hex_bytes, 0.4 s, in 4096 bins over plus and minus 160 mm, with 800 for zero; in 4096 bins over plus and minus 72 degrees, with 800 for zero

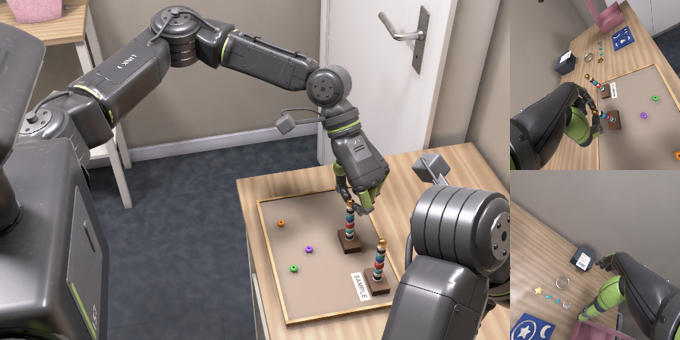R 249 548 338, 0 100 0, 99 0 17, 96, tips 15 -12 123, 21 106 124, 4 106 125, -13 107 122, -28 104 102. L 135 740 703, 0 100 0, -50 0 87, 3, tips 18 -34 106, 19 -58 108, 7 -44 65, -10 -42 58, -22 -41 53. Base. Camera 853, -4 67 74, 100 5 0

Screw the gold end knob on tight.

8008008008008008000008008008008008008008008008008008008008008008007FD7F47F7802803A69FF38008008008008008008008007F28008008008098007F1800800800
